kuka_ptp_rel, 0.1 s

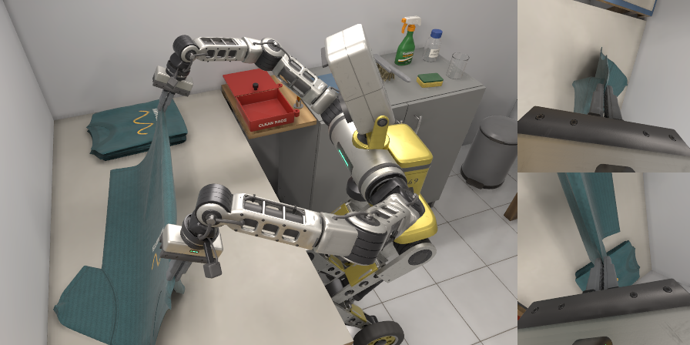R joints 129 35 -114 60 -73 80 -69, 611 -297 1028, 47 0 -88, 88 -1 47, 4. L joints 128 37 -114 56 107 -80 -75, 614 328 1028, 47 0 -88, 88 -1 47, 4. Torso joints 218. Base. Camera 540 829 1748, -15 -72 -68, -98 21 -1

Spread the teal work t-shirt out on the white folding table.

R: PTP_REL {A1 -0.07, A2 -0.79, A3 0.31, A4 -1.70, A5 0.15, A6 0.17, A7 -0.60}
R: GRIP(5.1)
L: PTP_REL {A1 -0.09, A2 -0.88, A3 0.25, A4 -1.41, A5 -0.25, A6 0.05, A7 -0.58}
L: GRIP(5.9)
